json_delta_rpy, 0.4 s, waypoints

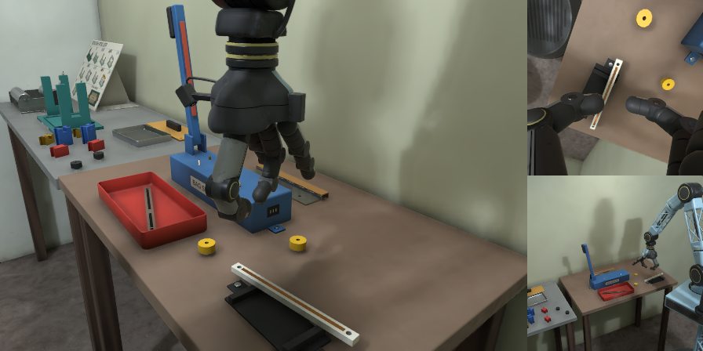R 555 -96 126, 0 0 -100, 99 16 0, 26, tips 0 -26 158, 30 125 157, 0 23 160, -30 124 157. Camera 171 -388 355, 76 54 -36, 58 -81 1

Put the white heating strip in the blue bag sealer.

{"arm": {"position": {"x": -9.2, "y": -42.7, "z": -47.1}, "rotation": {"roll": -0.2, "pitch": 0.1, "yaw": -18.6}, "thumb": {"thumb_x": 0.0, "thumb_y": 0.1, "thumb_z": 0.1}, "index": {"index_x": 0.0, "index_y": -0.6, "index_z": 0.8}, "middle": {"middle_x": 0.0, "middle_y": 0.1, "middle_z": -0.1}, "ring": {"ring_x": 0.0, "ring_y": 0.1, "ring_z": -0.1}}}
